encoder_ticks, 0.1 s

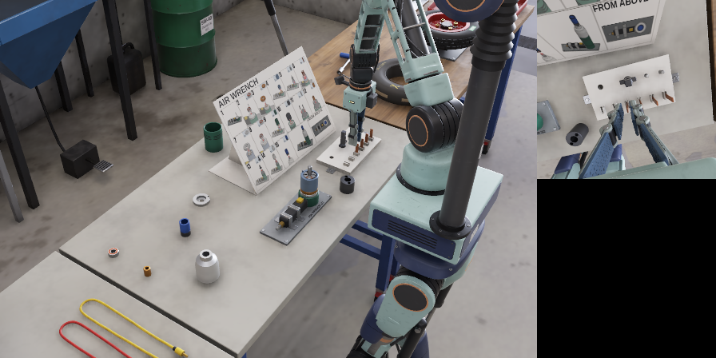R joints 31 39 -11 117 16 25 -54, 357 -273 898, 0 0 -100, 2 -100 0, 16. Torso joints 446. Base. Camera -330 1188 2029, 44 -64 -63, -83 -56 -1
2397,2489,1926,3382,2228,2335,1429,16,446,0,0,2048

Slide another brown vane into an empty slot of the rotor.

2402,2501,1931,3381,2231,2322,1426,16,446,0,0,2048
